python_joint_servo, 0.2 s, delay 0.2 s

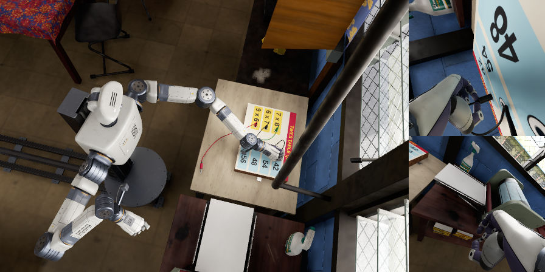R joints 133 94 -90 138 -88 97 -131, 349 -351 292, 0 0 -100, 99 -10 0, 6, tips 17 32 107, 18 63 108, 6 43 74, -10 40 66, -21 39 60. L joints 80 25 -97 49 17 -32 11, 859 295 81, 59 67 -45, -75 66 0, 0, tips 17 -37 106, 19 -54 108, 6 -45 65, -10 -43 58, -22 -41 53. Torso joints 623. Base. Camera 644 -440 1682, -12 38 -92, 93 36 3
right.servo_j([2.322, 1.636, -1.567, 2.414, -1.534, 1.694, -2.284])
right.gripper.move(0.006)
right.move_thumb(0.017, 0.032, 0.107)
right.move_index(0.018, 0.063, 0.108)
right.move_middle(0.006, 0.043, 0.074)
right.move_ring(-0.010, 0.040, 0.066)
right.move_little(-0.021, 0.039, 0.060)
left.servo_j([1.393, 0.439, -1.700, 0.862, 0.293, -0.556, 0.200])
left.gripper.move(0.000)
left.move_thumb(0.017, -0.037, 0.106)
left.move_index(0.019, -0.054, 0.108)
left.move_middle(0.006, -0.045, 0.065)
left.move_ring(-0.010, -0.043, 0.058)
left.move_little(-0.022, -0.041, 0.053)
torso.move(0.623)
base.move(0.000, 0.000, 0.000)

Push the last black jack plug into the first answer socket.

right.servo_j([2.322, 1.637, -1.567, 2.414, -1.534, 1.694, -2.284])
right.gripper.move(0.007)
right.move_thumb(0.017, 0.032, 0.106)
left.servo_j([1.394, 0.438, -1.701, 0.859, 0.296, -0.554, 0.197])
left.gripper.move(0.007)
left.move_thumb(0.018, -0.031, 0.107)
left.move_index(0.018, -0.063, 0.108)
left.move_middle(0.006, -0.044, 0.071)
left.move_ring(-0.010, -0.040, 0.066)
left.move_little(-0.022, -0.040, 0.058)
